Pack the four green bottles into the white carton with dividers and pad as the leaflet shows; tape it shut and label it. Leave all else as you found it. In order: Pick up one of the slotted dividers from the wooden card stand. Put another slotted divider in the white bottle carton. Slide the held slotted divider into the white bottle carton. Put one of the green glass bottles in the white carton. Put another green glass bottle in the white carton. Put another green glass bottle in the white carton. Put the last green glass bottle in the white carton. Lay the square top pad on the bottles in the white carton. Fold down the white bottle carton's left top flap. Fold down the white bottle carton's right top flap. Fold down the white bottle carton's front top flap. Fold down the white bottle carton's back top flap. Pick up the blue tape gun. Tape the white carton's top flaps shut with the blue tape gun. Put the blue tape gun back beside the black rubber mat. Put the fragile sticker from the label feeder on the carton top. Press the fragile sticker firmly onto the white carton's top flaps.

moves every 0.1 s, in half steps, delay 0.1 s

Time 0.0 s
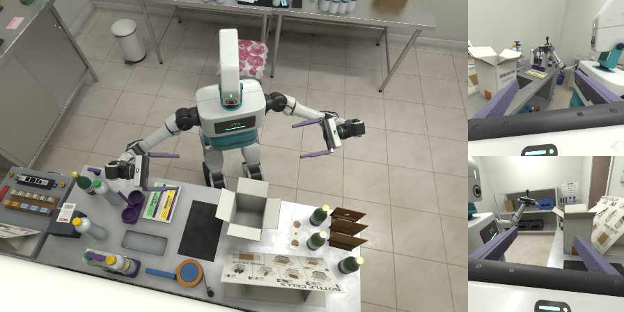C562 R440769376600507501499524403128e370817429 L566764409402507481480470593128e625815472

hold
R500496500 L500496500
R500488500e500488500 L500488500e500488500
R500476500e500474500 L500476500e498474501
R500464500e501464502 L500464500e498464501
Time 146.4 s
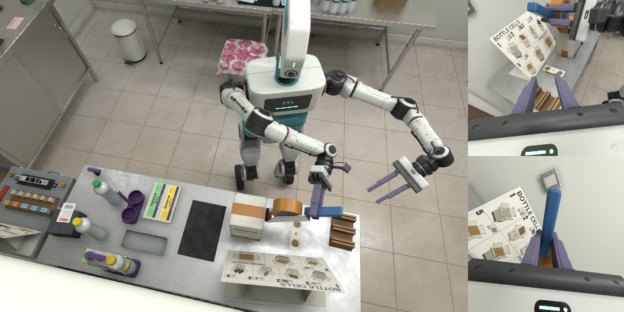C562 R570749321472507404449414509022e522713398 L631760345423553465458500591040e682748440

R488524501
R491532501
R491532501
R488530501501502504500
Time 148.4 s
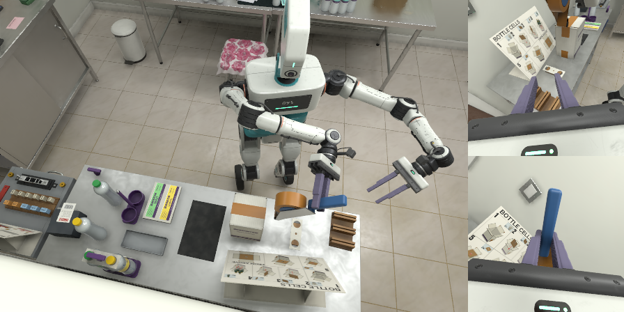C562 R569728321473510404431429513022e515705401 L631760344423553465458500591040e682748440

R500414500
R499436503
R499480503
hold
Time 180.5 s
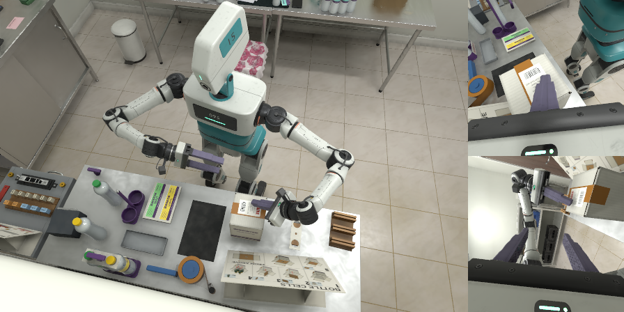C562 R487743370595526483474597505079e371748430 L520774343439570538554501584000e603749376

L495508450
L489508452
L474508472
L456508496e483494482
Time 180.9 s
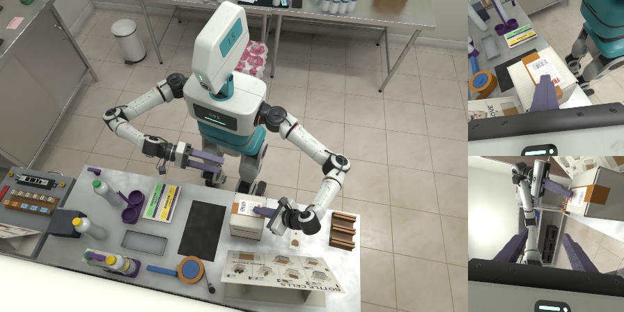C562 R487743370595526483474596505079e371748430 L519775335440570538554500584000e596750369

L450508508e487494487
L448508509e484502487
L442508510e479506483
L446500510500500500510
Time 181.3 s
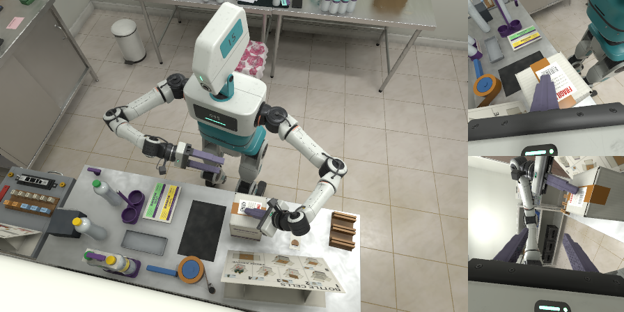C562 R488743369595526483474596505079e371748430 L508774336440571538554500584000e592749366

L472466502500500500507
L502426492500500500540
L518406488500500500540
R500500500 L523404487500500500540
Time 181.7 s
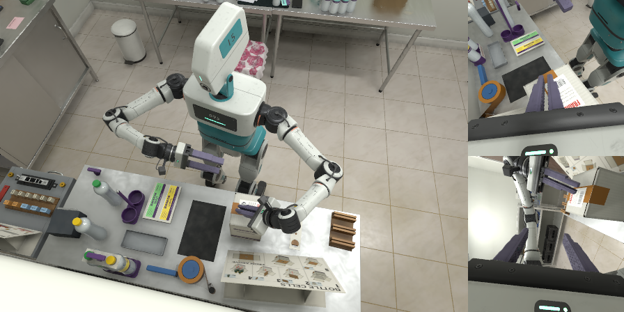C562 R487743369595526483474597505079e371748430 L504764335441571538554500584006e588746362

L524406486500500500540
L523416484500500500540
L513448491498500501540
L503484498500500500531
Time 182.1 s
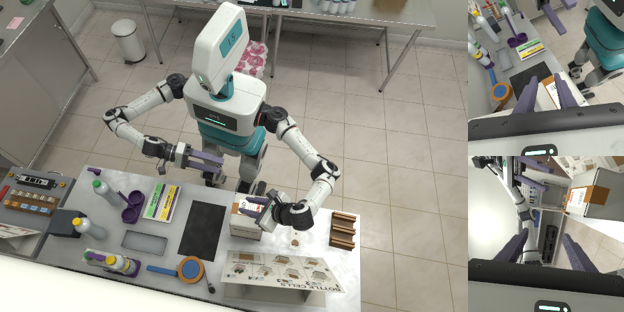C562 R487743369595526483474597505079e371748430 L509745332440571538554500584045e583739359

hold
L500502500
hold
hold
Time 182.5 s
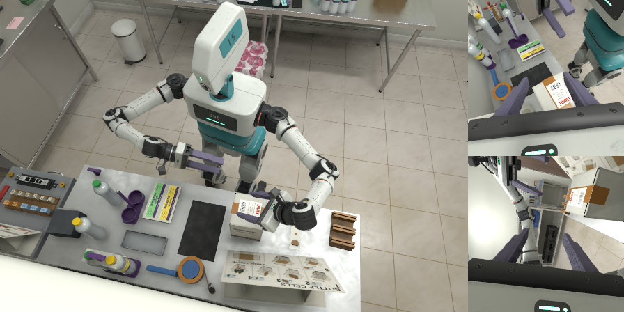C562 R487743369595526483474596505079e371748430 L510744332441571538554500584080e582739359

hold
hold
hold
hold
